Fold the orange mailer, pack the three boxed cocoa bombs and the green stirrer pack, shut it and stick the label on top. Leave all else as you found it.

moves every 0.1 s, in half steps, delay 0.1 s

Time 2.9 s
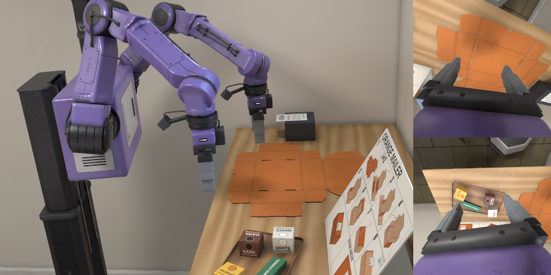C521 R491634516500600500502500600094e437544571 L528646609500600500501500600094e468560659

hold
B502500506
B508500520
R502500501 L501500503 B516501539
R507500504 B522501555
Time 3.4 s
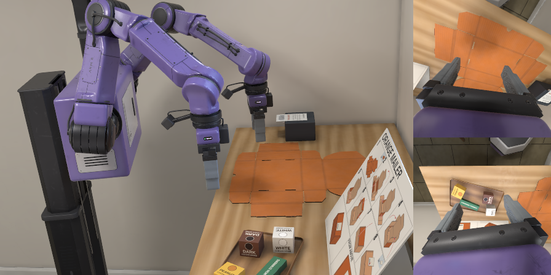C521 R495633519500600501498500600094e439544571 L529646613500600500498500600094e469560661

B525501563
R506500506 L504502505 B525501563
B522501556
B517501542
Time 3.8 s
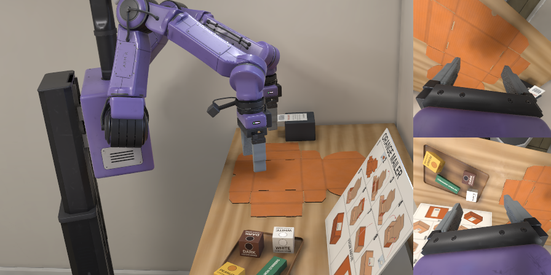C521 R522634538500600500481500598094e455544579 L539646637500600500481500598094e469560672

B509500522
R496500495 B497500512
R494500494 B481500519
R491498495 B465499539
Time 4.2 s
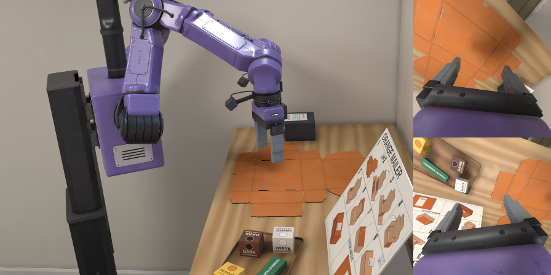C521 R529634546499600500474500597094e462544584 L540647646499600500474500597094e468560677

B452498556
R490492506 B444497565
B444497565
B450497558
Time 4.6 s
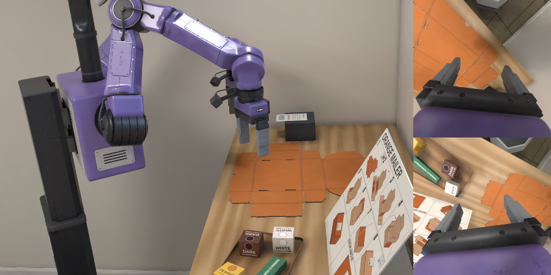C521 R519633558500600500460500591094e450544584 L513646658500600500459500591094e443560678

B462498543
B478499524
R507504500 B493500502
L509506501 B500500482
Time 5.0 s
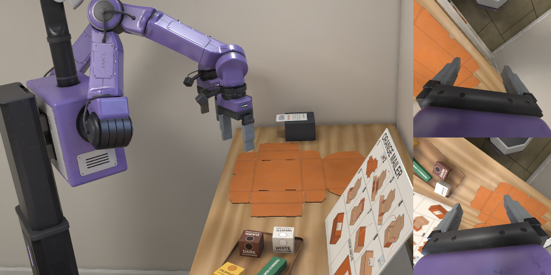C521 R511633565500600500450500587094e438544584 L495645664501600500450500586094e419560676

R507504500 B501500464
R501502494 B501500449
L498496492 B500500437
R494498494 B500500431
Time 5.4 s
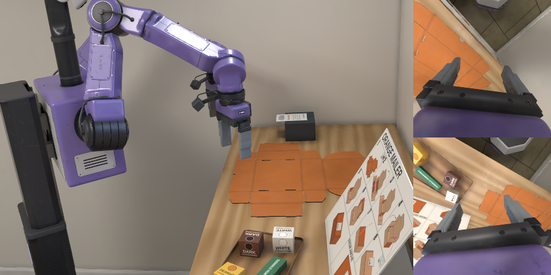C521 R506634549500600500462500592094e435544577 L503646649500600500461500592094e428560671

R498500499 L501500498 B500500431
B500500436
B500500447
B500500462
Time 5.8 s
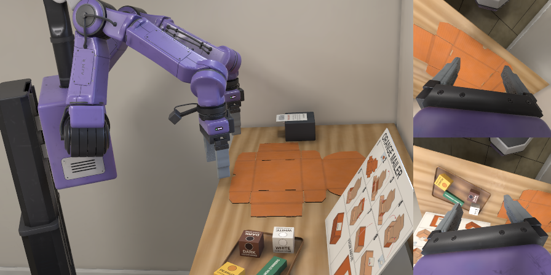C521 R494634527500600500479500598094e429544568 L510646626500600500479500598094e440560662

B500500481
R500498504 L500498504
R503498506 L500500507
hold
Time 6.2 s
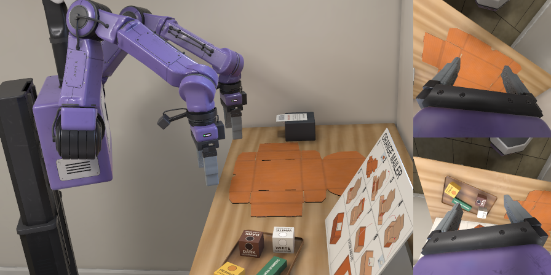C521 R491634524500600500483500598094e428544567 L510646622500600500482500598094e442560660

R502500501 L499500502
hold
hold
hold
